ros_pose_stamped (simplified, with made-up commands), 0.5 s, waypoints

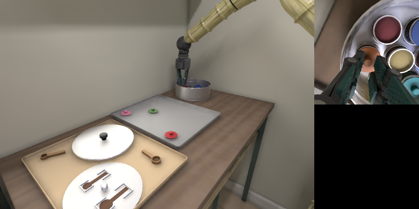R 801 -533 86, 0 1 -100, -100 10 0, 19. Base. Camera 547 555 408, 34 -85 -40, -93 -36 -1
pose: {position: {x: 0.8007, y: -0.5335, z: 0.0857}, orientation: {x: -0.672, y: 0.740, z: 0.002, w: 0.003}}
gripper: {position: 0.0191}
base: {forward: 0.0000, left: 0.0000, turn_left: 0.000}

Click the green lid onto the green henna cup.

pose: {position: {x: 0.8220, y: -0.4395, z: 0.1123}, orientation: {x: -0.672, y: 0.740, z: 0.003, w: 0.003}}
gripper: {position: 0.0262}
